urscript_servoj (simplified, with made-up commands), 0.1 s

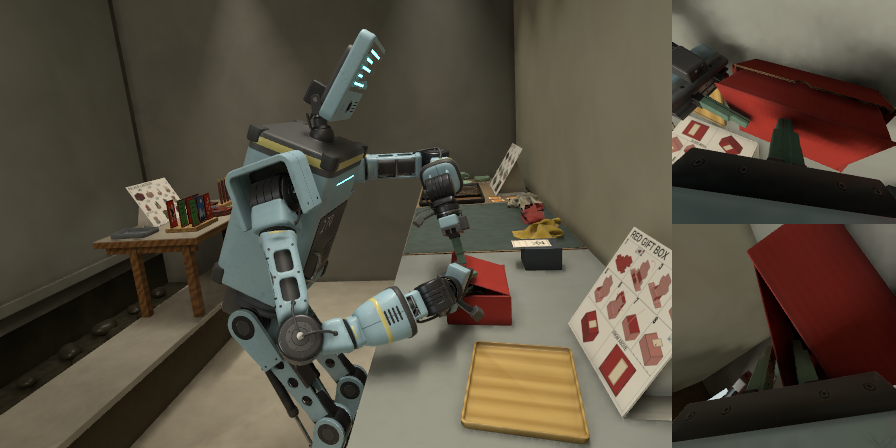R joints 38 32 -29 107 97 -40 48, 487 -67 105, 35 93 -14, -35 -1 -94, 25. L joints 112 26 -96 114 -110 67 -89, 465 6 134, 25 -30 -92, 5 95 -30, 0. Torso joints 422. Base. Camera 535 -1250 546, -31 93 -22, 95 29 -11
right: servoj([0.6696, 0.5621, -0.5074, 1.8711, 1.7005, -0.7004, 0.8331])
right: rq_move(196)
left: servoj([1.9634, 0.4580, -1.6748, 1.9847, -1.9232, 1.1638, -1.5504])
left: rq_move(255)
set_torso([0.422])
set_base([0.000, 0.000, 0.0000])

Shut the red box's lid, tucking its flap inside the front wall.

right: servoj([0.6238, 0.6121, -0.4535, 1.9050, 1.7603, -0.7212, 0.8020])
right: rq_move(197)
left: servoj([1.9627, 0.4562, -1.6760, 1.9843, -1.9220, 1.1653, -1.5491])
set_base([0.000, 0.000, -0.0004])
